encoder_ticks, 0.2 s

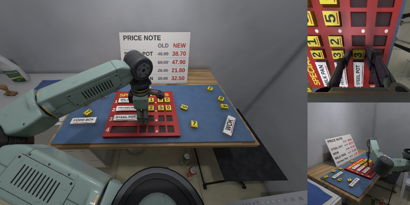R joints -82 101 69 131 67 98 32, 546 75 49, 0 -1 -100, -100 -9 0, 42. Torso joints 579. Base. Head 4 46. Camera 236 6 460, 69 5 -72, 8 -100 0
1117,3203,2829,3543,2810,3158,2408,42,579,0,0,2048,2097,2570

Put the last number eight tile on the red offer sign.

1127,3217,2808,3528,2787,3168,2407,42,579,0,0,2048,2097,2570
